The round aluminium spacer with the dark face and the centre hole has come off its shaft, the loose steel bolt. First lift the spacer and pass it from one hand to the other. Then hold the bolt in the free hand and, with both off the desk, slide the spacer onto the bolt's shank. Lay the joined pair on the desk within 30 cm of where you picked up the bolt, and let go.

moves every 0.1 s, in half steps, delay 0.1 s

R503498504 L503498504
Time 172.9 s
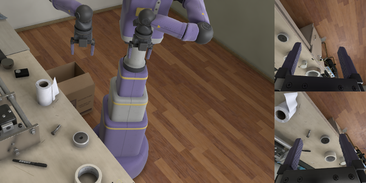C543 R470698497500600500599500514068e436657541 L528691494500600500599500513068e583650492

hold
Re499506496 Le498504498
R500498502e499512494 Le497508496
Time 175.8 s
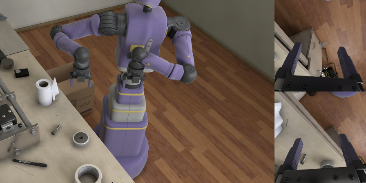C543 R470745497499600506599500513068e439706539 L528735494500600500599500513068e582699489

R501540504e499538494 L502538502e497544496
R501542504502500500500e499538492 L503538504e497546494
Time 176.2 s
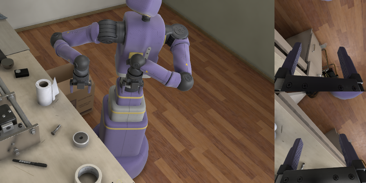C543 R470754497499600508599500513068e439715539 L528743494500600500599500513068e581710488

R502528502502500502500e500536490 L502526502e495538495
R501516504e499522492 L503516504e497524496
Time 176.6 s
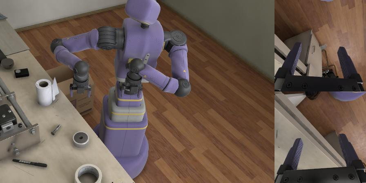C543 R470760497499599510599500514068e439723537 L528749494500600500599500513068e581718487

hold
hold
R502500488496498499500e492486487 L494498489499498504480e506488497
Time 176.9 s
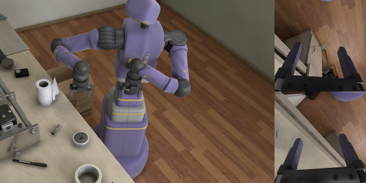C543 R470760497499600510599500513068e439723537 L528749494500600500599500513068e581718487

R502498471491496497500e486474478 L488496474498498510500e511474492
R502496449485494496500e487472468 L477492455496498517500e515466492
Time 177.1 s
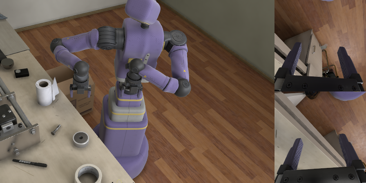C543 R470760496499600509599500514068e438722537 L528749494500600500599500513068e581717486

R505496426477492495500 L468488436493496523500e511474494
R508496410473490494500 L460484421492494529500e508492499
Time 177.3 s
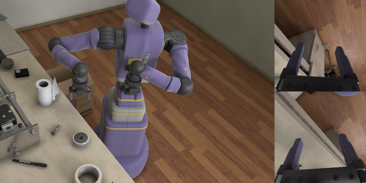C543 R470760490500600504599499516068e437719533 L525748488493600499599507515051e582713485

R513494401469490493500e496472446 L454482412493492533500
R515492397467490493500e502482447 L454482410491492536500
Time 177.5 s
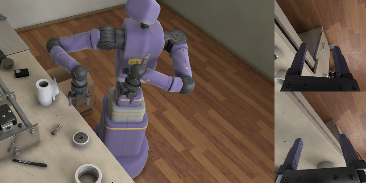C543 R471760480503600494598499520068e436716527 L520747479482598496597518517048e583712485

R515492397467488493500e511506452 L454482412491492536500
R516490406471488492500 L459482417491494532500
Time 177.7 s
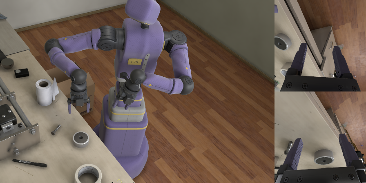C543 R472759468506598482597499524068e436713522 L515745469470595493593531519048e582712485

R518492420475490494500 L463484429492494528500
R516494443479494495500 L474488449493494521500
